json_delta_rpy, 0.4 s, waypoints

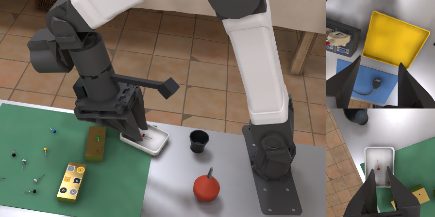R 294 -360 24, -29 11 -95, 33 94 1, 26. L 397 297 115, -5 -4 -100, 6 100 -4, 75. Camera 320 157 609, -8 -70 -71, -100 4 8

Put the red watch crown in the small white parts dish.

{"right": {"position": {"x": 1.0, "y": -0.8, "z": 5.3}, "rotation": {"roll": 0.0, "pitch": 0.1, "yaw": 0.0}}, "left": {"position": {"x": 0.0, "y": -0.1, "z": 0.0}}}
